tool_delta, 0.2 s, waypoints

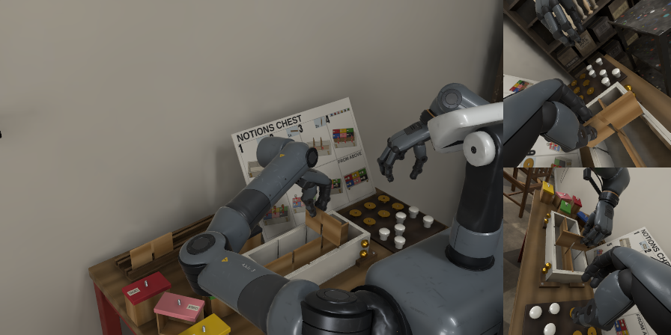R 371 727 1224, -2 100 -1, -100 -2 -7, 43, tips 17 17 124, 26 77 125, 6 77 124, -13 40 67. L 157 796 1167, 5 100 1, -80 5 -60, 0, tips 17 -37 123, 24 -53 125, 6 -53 124, -14 -43 56. Base. Camera 936, 0 50 87, 100 0 0

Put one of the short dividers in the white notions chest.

R500500500500500500501t500499500i500500500m500500500r500500499 L500500503500500500500t504474488i499515493m500512494r500500500 B500500500
